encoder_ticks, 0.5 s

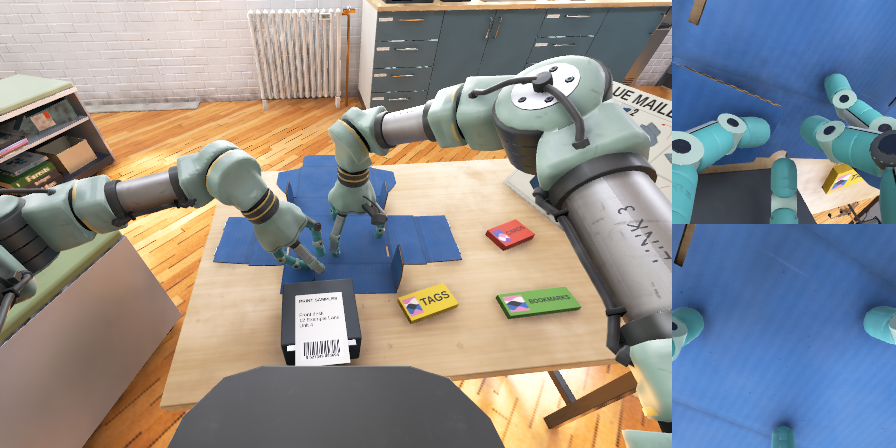R joints 105 4 -128 70 -81 74 122, 574 -30 797, 0 0 -100, 0 100 0, 111, tips 0 -63 147, 55 31 146, -56 32 146. L joints 79 36 -82 107 -109 78 16, 475 44 822, 0 -49 -87, 87 -43 25, 24, tips 0 21 147, 16 -10 146, -18 -10 147. Torso joints 245. Base. Head 0 44. Camera 105 1 1284, 71 0 -70, 0 -100 0
3241,2097,596,2842,1126,2892,3437,111,0,-63,147,55,31,146,-56,32,146,2950,2463,1111,3264,803,2933,2232,24,0,21,147,16,-10,146,-18,-10,147,245,0,0,2048,2049,2552

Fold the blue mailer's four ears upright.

3229,2096,591,2842,1122,2882,3441,111,0,-64,147,55,32,147,-55,32,147,2930,2455,1105,3257,789,2916,2237,28,0,22,146,22,-13,148,-17,-10,146,245,0,0,2048,2047,2551
